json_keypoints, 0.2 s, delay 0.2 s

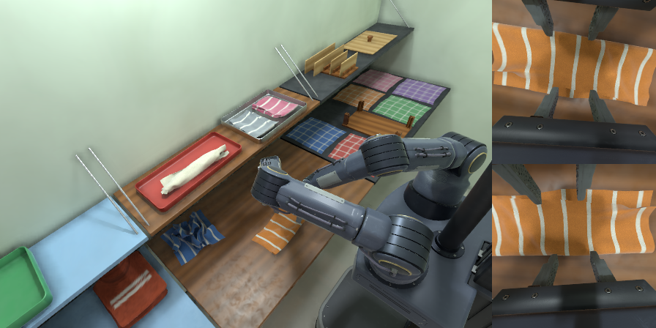R 418 74 62, 17 2 -98, 11 -99 0, 53. L 516 98 66, -18 -2 -98, -11 99 0, 50. Base. Camera 50 659 1013, 55 -48 -69, -72 -69 -10
{"right": {"points": [397.0, 71.7, 179.7, 413.5, 110.0, 61.4, 421.8, 37.4, 61.6]}, "left": {"points": [537.6, 99.9, 184.1, 512.2, 133.0, 66.2, 520.2, 63.0, 65.9]}, "base": [0.0, 0.0, 0.000]}

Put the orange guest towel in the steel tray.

{"right": {"points": [406.1, 88.5, 163.9, 424.8, 126.3, 45.8, 430.6, 53.5, 46.0]}, "left": {"points": [542.6, 96.7, 165.6, 519.3, 130.7, 47.6, 524.9, 60.5, 47.3]}, "base": [0.0, 0.2, 0.000]}
